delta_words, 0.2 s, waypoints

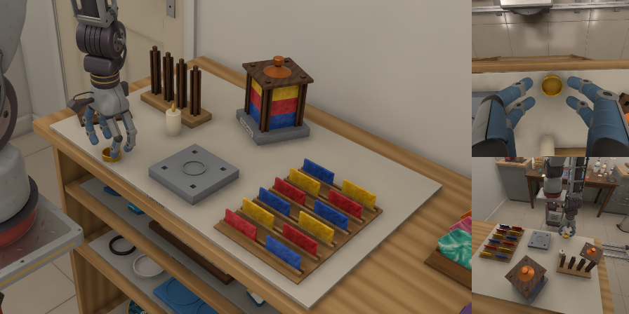R -244 712 1064, 0 100 0, -73 0 69, 54, tips 18 -35 147, 18 35 147, -18 35 147, -18 -35 147. Camera 1624, 3 57 82, 100 -5 0

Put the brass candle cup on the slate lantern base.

R right 0 ccw 1 open 1t500499500i500500500m500500500r500500500
